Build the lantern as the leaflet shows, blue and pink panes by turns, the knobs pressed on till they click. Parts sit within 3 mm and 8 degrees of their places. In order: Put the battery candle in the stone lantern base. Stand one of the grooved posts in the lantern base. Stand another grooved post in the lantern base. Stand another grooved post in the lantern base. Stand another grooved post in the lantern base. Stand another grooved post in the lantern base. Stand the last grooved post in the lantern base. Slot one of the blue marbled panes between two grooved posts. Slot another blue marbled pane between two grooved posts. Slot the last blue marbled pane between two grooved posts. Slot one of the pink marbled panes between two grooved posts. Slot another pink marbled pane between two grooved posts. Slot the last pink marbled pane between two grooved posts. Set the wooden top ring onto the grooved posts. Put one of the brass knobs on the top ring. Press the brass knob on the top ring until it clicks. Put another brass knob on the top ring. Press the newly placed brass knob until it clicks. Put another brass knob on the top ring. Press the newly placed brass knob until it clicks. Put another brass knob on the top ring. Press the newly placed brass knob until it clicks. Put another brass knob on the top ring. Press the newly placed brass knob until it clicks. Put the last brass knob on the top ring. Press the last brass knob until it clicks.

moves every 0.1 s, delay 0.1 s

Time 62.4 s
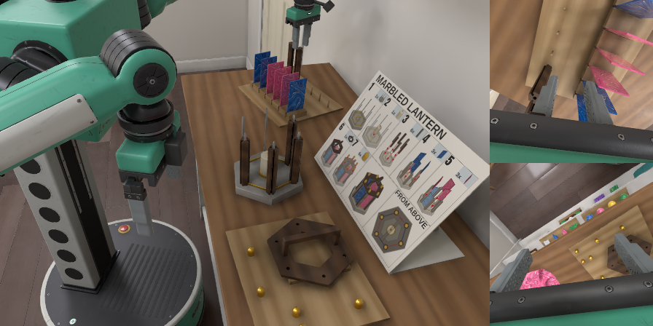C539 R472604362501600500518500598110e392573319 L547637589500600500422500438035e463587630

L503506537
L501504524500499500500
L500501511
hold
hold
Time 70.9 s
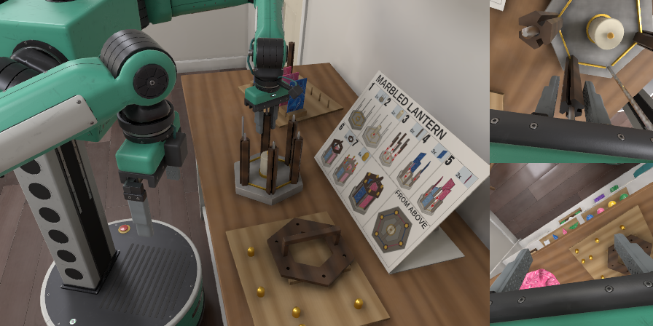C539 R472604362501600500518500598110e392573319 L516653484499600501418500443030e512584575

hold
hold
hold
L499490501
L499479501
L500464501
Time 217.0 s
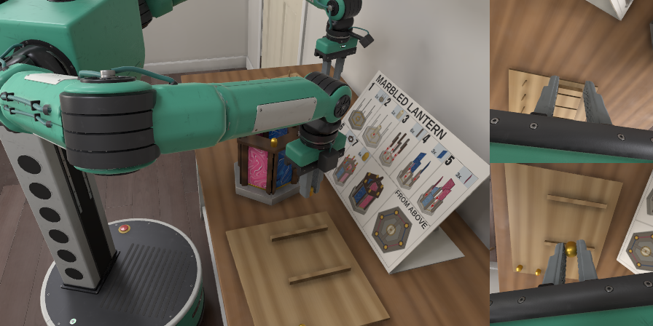C539 R533635410501600500582499557015e464558350 L563636522499600500415499447033e502568590

R470483545
R469486545
R469489545e509485519
R469493545e511485522
R469496546
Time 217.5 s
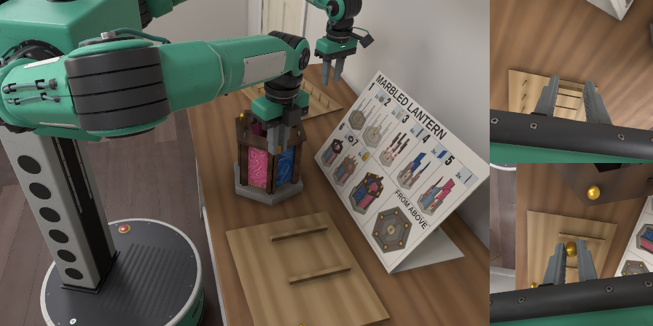C539 R517628434500600500582500557015e467549359 L563636522499600500415499447033e502568590

R470498544
R472499540
R479500530
R486501519
R493501508
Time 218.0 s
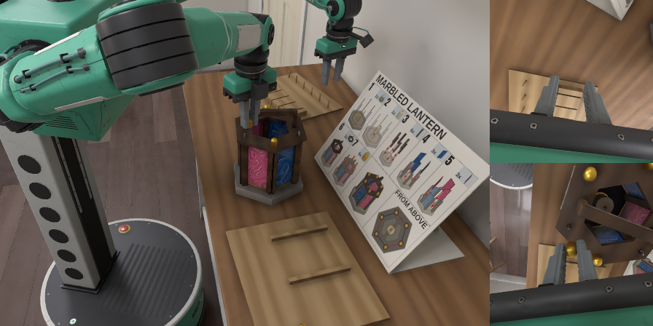C539 R503628454500600500582500557015e473546370 L563636522499600500415499447033e502568590

R497500502
hold
hold
hold
R498499499500500499500
R498502499
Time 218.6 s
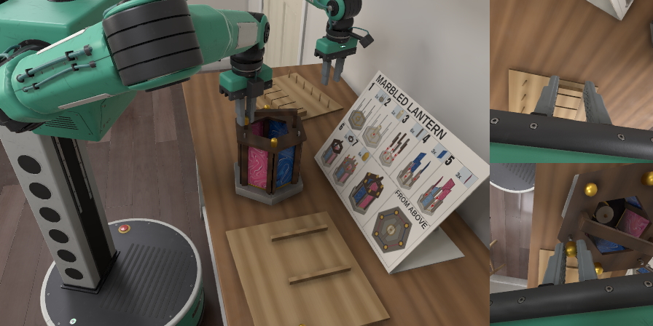C539 R502628455500600501582500557015e473546370 L563636522499600500415499447033e502568590

R499508499e502502502
R499512499
R499513499
R499511499
R499509499
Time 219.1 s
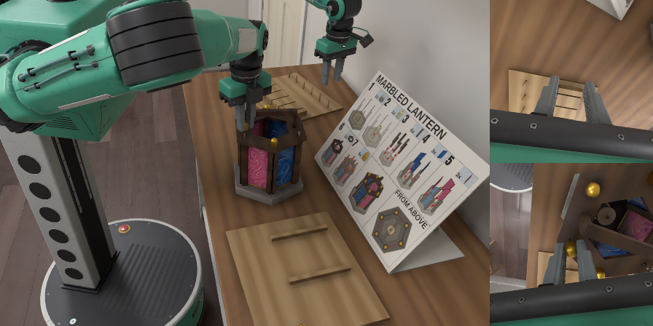C539 R502633455500600500582499557015e475548371 L563636522499600500415499447033e502568590

R499507499
R499507499
R499506500500500500510
R499502500500500500506
hold
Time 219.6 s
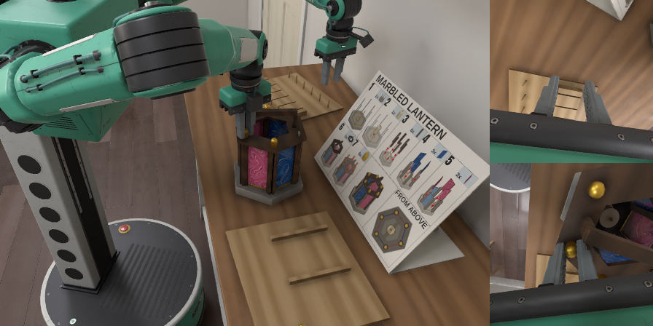C539 R503637455500600500582500557015e476549371 L563636522499600500415499448033e502568590

hold
hold
hold
R499497500
R499491499
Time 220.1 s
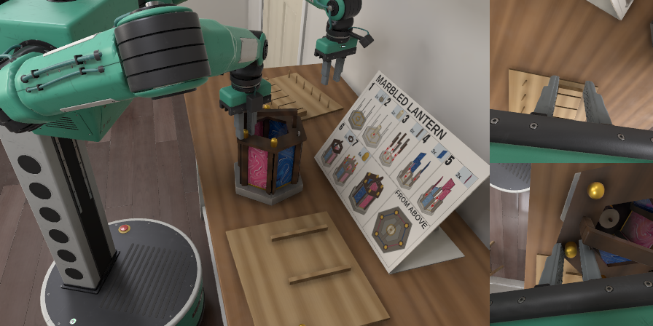C539 R503637455500600500582499557021e476549371 L563636522499600500415499447033e502568590

R499487499
R499487500
R499490500
hold
hold
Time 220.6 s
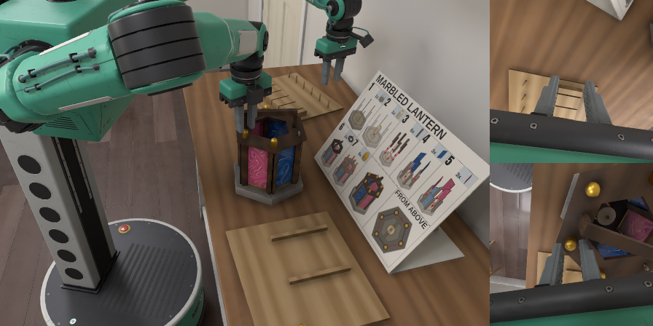C539 R503632455501600501582499557021e474547371 L563636522499600500415499447033e502568590

hold
R498499499500500500487
hold
hold
R499500500
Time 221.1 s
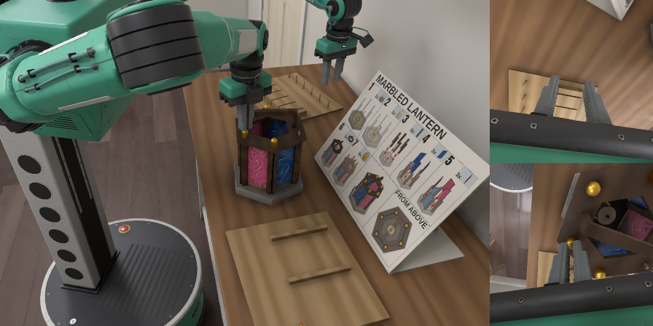C539 R502632455500600501582499557006e474547371 L563636522499600500415499447033e502568590

R499502500
R499506500
R499509499e503503502
R499510499
R498512499
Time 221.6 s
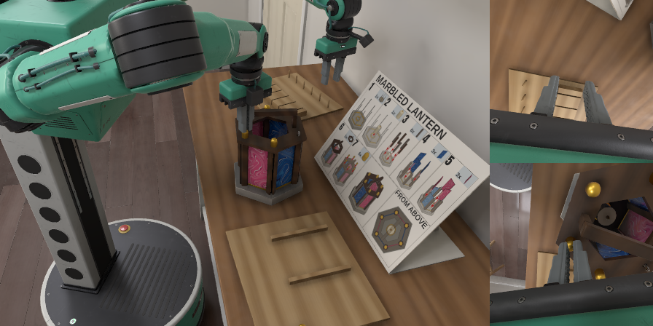C539 R503633455501600500582499557006e474547371 L563636522499600500415499447033e502568590

hold
R499511499500500501515
hold
R499508500
hold
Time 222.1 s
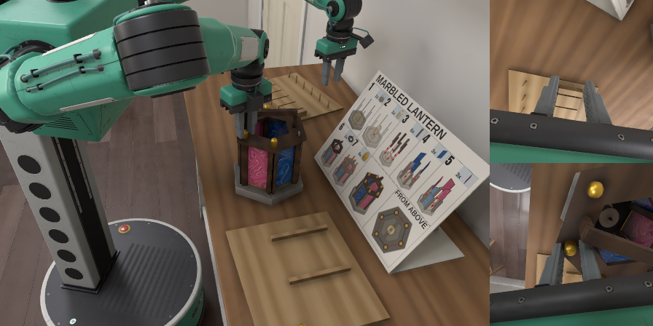C539 R503637455500600500582500557021e476549372 L563637522498600500415499447033e502568590

hold
hold
R499499499500500500479
hold
hold
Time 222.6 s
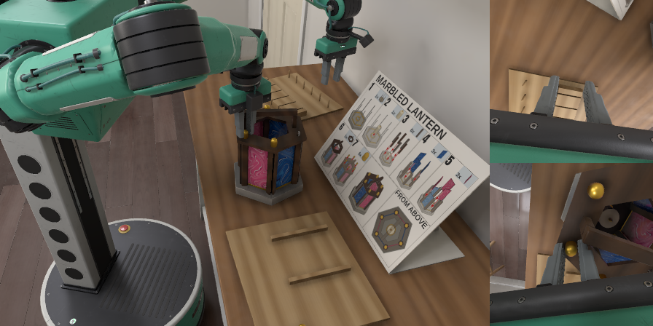C539 R502636455500600500582500557015e475549372 L563636522499600500415499447033e502568590

hold
hold
R500498500
R500496500
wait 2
R500496500501500499510
R500496500501500499509
R499497499
hold
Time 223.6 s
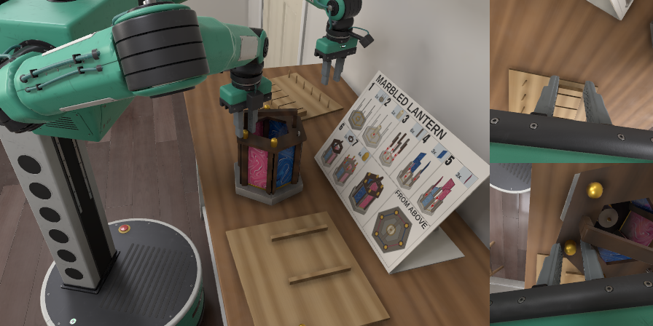C539 R503635455500600501582499557024e475548371 L563636522499600500415499447033e502568590

R499495499
R499487500
R500481493500500500505
R501481481
R503489466
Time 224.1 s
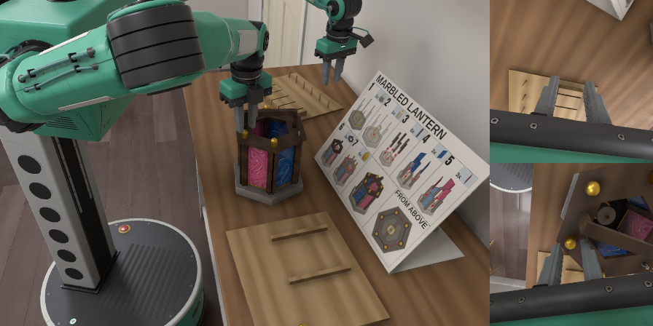C539 R503630453500600501582499557029e472547367 L563636522499600500415499447033e502568590

R504501454e479507467
R505509448e477511465
R505511447e476514465
R505512448e477517467
R505514449e477517470
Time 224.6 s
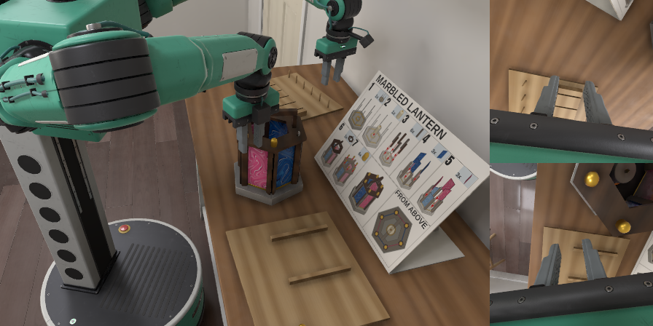C539 R506632428500600501582499557029e459552348 L563636522499600500415499447033e502568590

R505516450e477518473
R505517450e478518476
R506517450e479518478
R506518450e480517481
R505520451
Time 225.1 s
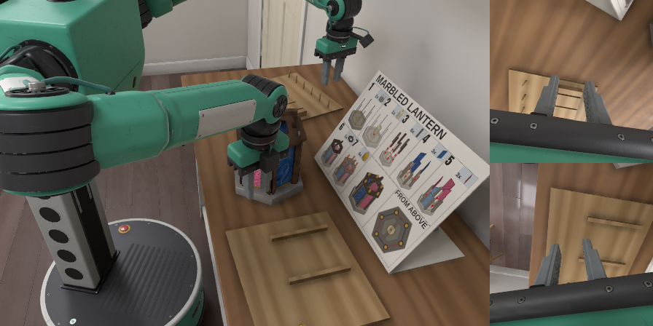C539 R510640404500600501582499557029e448560337 L563636522499600500415499447033e502568590

R505521452
R506522453
R506523453
R505524454e488525489
R505525454
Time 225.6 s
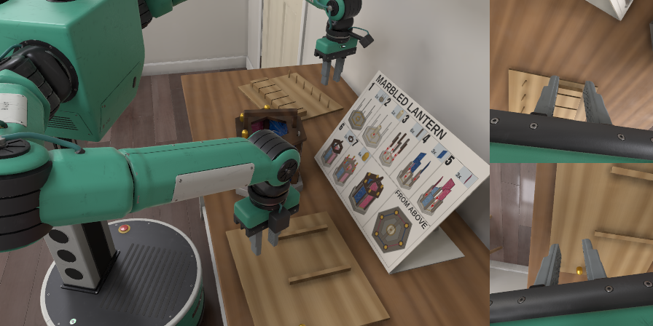C539 R514653375500600501582499557029e436572327 L563636522499600500415499447033e502568590

R505525455
R505524458
R503519465
R502513475
R501507486
